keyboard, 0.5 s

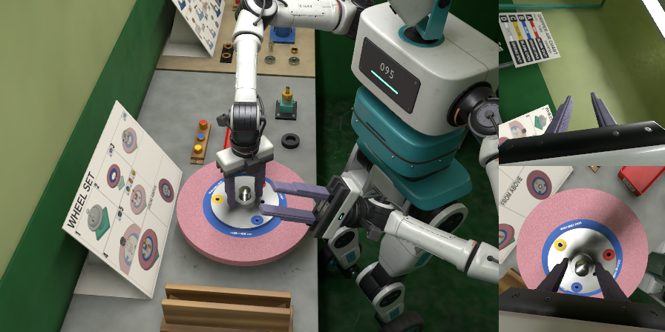R -6 976 848, 0 100 0, 87 0 49, 67. L 48 740 637, -88 -43 -20, 38 -89 24, 45. Base. Camera 1102, 0 71 70, 100 -1 0

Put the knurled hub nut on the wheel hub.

R> a16 r49 w52 k3 q18 l3 z21
